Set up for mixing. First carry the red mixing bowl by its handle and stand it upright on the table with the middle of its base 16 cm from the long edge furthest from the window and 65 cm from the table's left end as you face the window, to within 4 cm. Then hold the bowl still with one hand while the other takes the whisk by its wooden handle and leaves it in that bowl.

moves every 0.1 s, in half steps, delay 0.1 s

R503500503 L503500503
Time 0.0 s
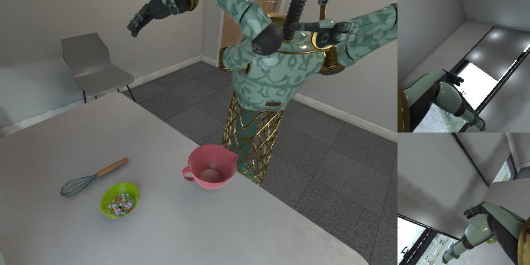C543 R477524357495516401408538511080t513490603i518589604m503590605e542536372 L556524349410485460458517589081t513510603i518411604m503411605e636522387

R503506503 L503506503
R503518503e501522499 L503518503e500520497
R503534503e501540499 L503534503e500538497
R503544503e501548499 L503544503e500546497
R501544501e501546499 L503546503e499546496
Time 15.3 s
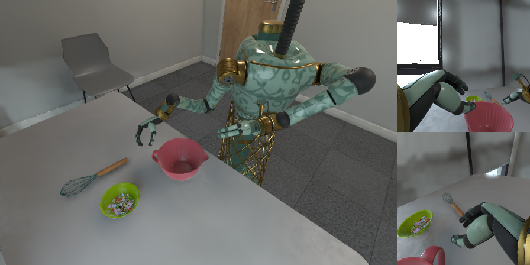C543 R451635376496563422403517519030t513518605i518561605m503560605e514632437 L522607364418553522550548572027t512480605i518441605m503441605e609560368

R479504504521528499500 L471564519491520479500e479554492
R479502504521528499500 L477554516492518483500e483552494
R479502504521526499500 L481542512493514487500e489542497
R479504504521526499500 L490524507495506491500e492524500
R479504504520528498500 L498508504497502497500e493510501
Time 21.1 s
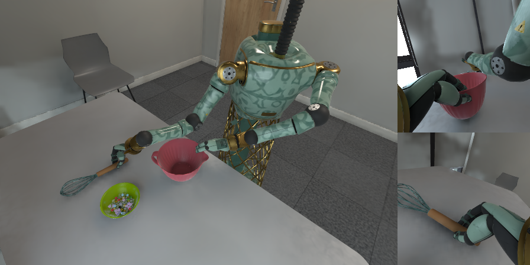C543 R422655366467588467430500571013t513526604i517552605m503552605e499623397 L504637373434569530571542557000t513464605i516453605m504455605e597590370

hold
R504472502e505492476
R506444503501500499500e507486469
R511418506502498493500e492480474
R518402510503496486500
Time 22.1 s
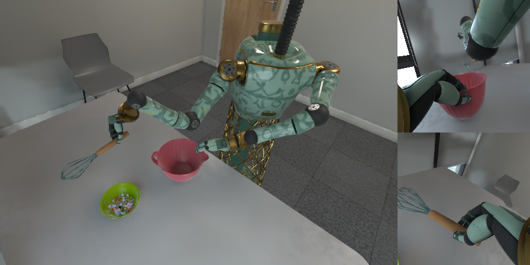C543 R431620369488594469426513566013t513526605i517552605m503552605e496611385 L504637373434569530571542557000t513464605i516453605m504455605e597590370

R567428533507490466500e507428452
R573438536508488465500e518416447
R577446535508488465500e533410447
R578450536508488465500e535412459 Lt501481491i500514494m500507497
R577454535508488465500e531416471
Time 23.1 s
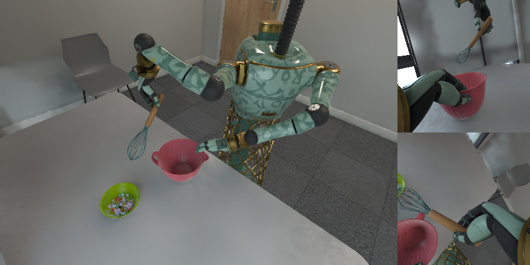C543 R466594384545587481431547555013t513526605i517552605m503552605e511566366 L504637373434569530571542557000t512464604i516454605m503455605e597590370

R573490525508488471500e542430521
R574522520507488469500e536456515
R563556514506490472500e525480506
R538584508506494480500e504494502
R517594503503496489500e486498502
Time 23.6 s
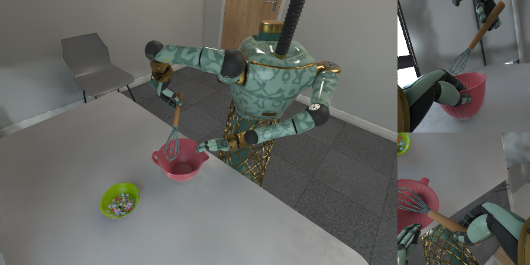C543 R484600389567574491440561552013t513526604i517552605m503552605e522550370 L504637373434569530570542557000t512464604i516454605m503455605e597590370

R507584502502498493500e476498506
R503562500e476500506
R503532500e486502502
R504508502499500501500
hold
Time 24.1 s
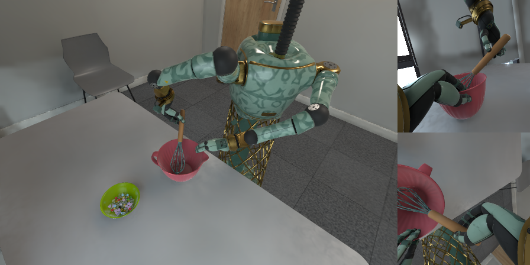C543 R486617389571570493443563552013t513526604i517552605m503552605e518549371 L504637373434569530571542557000t512464604i516454605m503455605e597590370

hold
R500516500
R499532499
R500530497500498500500 Lt500481492
R501520499
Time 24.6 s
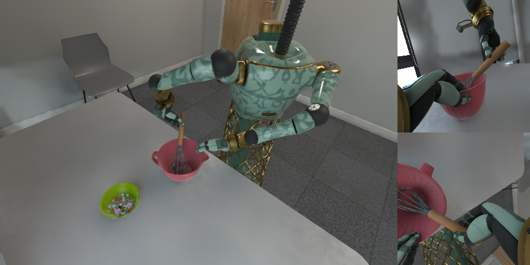C543 R485621388571570493443563552013t513526604i517552605m503552605e517551371 L504637373434569530570542557000t512464604i516454605m503455605e597590370

R503510503
hold
hold
hold
Rt500515495i500490497m500495498
Rt500505499i500497499m500498499
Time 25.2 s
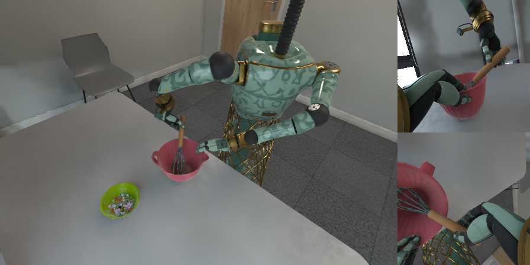C543 R486623388571570493442563552013t513526604i517552605m503552605e517552370 L504637373434569530570542557000t512464605i516454605m503455605e597590370

Rt500499500i500501500m500501500
Rt500498500i500502500m500502500
Rt500497500i500503500m500503500
Rt500496500i500504500m500504500
Rt500496500i500505500m500505500
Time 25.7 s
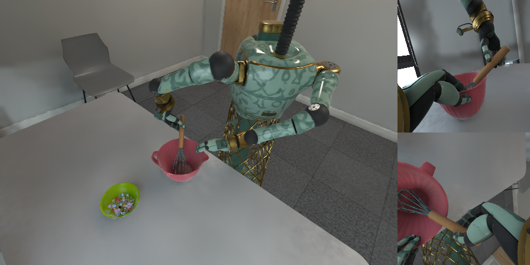C543 R485623388571570493442563552018t513523604i517554605m503554605e517552370 L504637373434569530570542557000t512464605i516454605m503455605e597590370

hold
hold
hold
R499496501
R486484502
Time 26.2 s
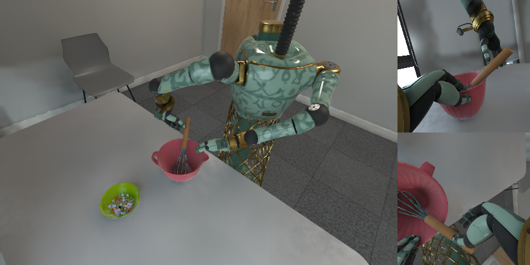C543 R485623388571570493442563552027t512520604i517559605m503559606e517552370 L504637373434569530570542557000t512464605i516454605m503455605e597590370

R472466505i501500500
R463448507
R459438509
R460432507
R464430506
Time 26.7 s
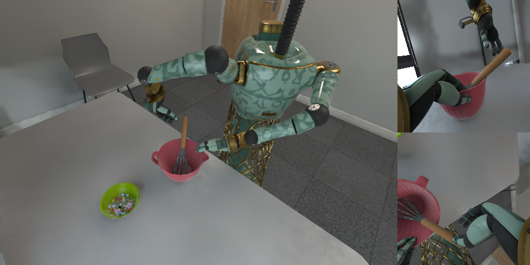C543 R477613389571570493442563552027t512519604i518559605m503559606e512549374 L504637373434569530570542557000t512464605i516454605m503455605e597590370

R467436506
R473446506
R487468504
R499490501
R501498501
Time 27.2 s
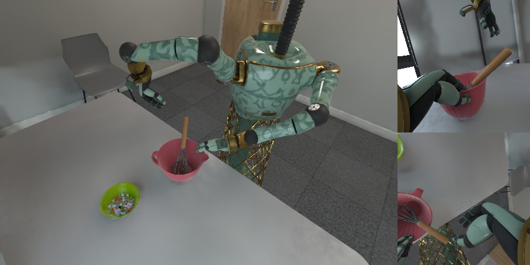C543 R469598390571570493442563552027t512519604i518559605m503559606e507545379 L504637373434569530571542557000t512464605i516454605m503455605e597590370

hold
R503500503
Lt500485494i500511495m500505497
Lt500495498i500504498m500502499
Lt500501500i500499500m500499500
Lt500502500i500498500m500498500
Lt500503500i500497500m500496500
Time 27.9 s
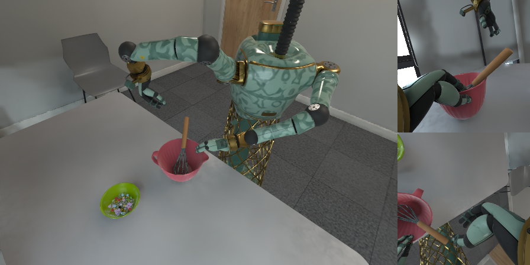C543 R469598390571570493442563552027t512519604i518559605m503559606e507545379 L504637373434569530570542557000t512466605i516452605m503454606e597590370

Lt500504500i500496500m500496500
Lt501512500i500489500m500490500
Lt501510500i501492500
Li502496500
hold
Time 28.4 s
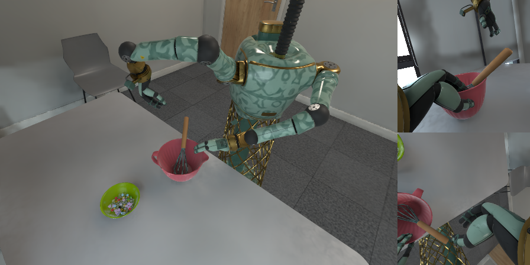C543 R469598390571570493442563552027t512519604i518559605m503559606e507545379 L504637373434569530570542557020t512476605i516443605m503444605e597590370

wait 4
L504496502
L516480493
L527462485
L541448486
L554440490
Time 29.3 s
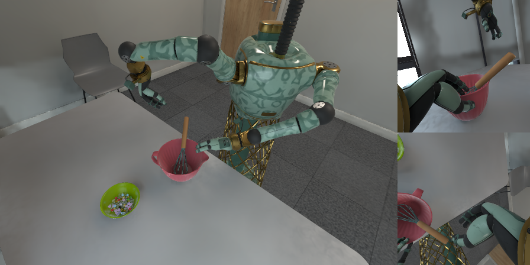C543 R469598390571570493442563552027t512519604i518559605m503559606e507545379 L507633371434569530571542557022t513478605i518444605m503443605e600586368

L560438496
L561442503
L555448506
L547456506
L528474504
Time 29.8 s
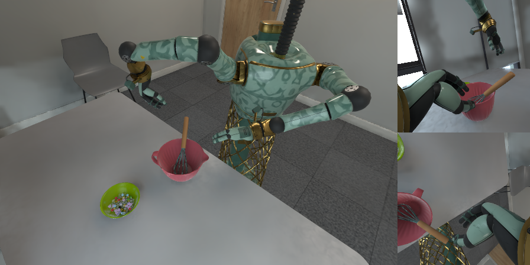C543 R469598390571570493442563552027t512519604i518559605m503559606e507545379 L522617369434569529570542557022t513478605i518444605m503443605e613569365

hold
hold
L500500503
hold
hold
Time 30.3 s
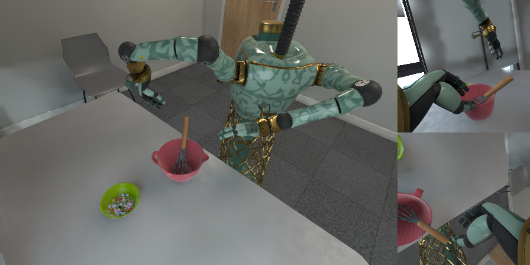C543 R469598390571570493442563552027t512519604i518559605m503559606e506545379 L525614369434569530571542557022t513478605i518444605m503443605e617566365

hold
hold
hold
hold
hold
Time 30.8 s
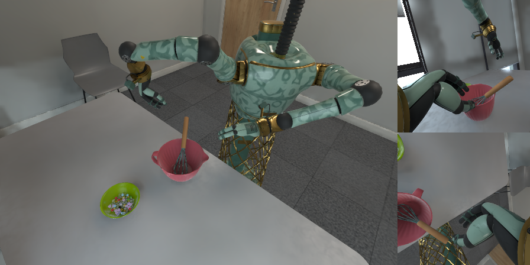C543 R469598390571570493442563552027t512519604i518559605m503559606e506545379 L525614369434569530571542557022t513478605i518444605m503443605e617566365

hold
hold
hold
hold
hold
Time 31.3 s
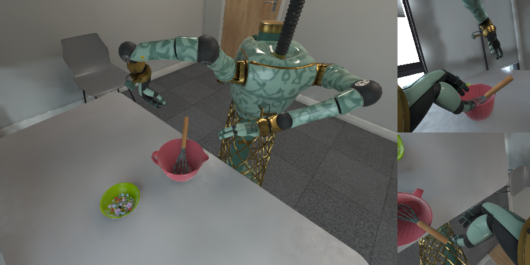C543 R469598390571570493442563552027t512519604i518559605m503559606e506545379 L525614369434569530571542557022t513478605i518444605m503443605e617566365

done
